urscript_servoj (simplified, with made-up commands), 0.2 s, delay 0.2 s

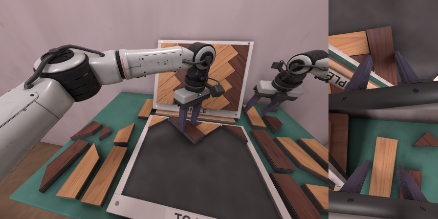R joints 116 44 -121 70 -78 68 30, 641 -374 43, 33 -5 -94, -14 -99 0, 65. L joints 105 1 -93 68 -75 92 -71, 486 -40 51, 0 0 -100, -67 74 0, 53. Torso joints 372. Base. Camera 156 12 373, 79 11 -60, 14 -99 0
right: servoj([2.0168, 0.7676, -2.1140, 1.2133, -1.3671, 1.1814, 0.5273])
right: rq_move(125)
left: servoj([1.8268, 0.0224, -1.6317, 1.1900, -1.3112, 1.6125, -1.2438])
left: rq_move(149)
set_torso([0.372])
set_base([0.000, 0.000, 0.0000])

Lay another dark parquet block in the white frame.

right: servoj([2.0024, 0.7766, -2.1176, 1.2274, -1.3802, 1.1575, 0.5379])
left: servoj([1.8139, 0.0077, -1.6406, 1.1622, -1.3199, 1.6068, -1.2589])
left: rq_move(168)
set_base([0.000, 0.000, 0.0003])
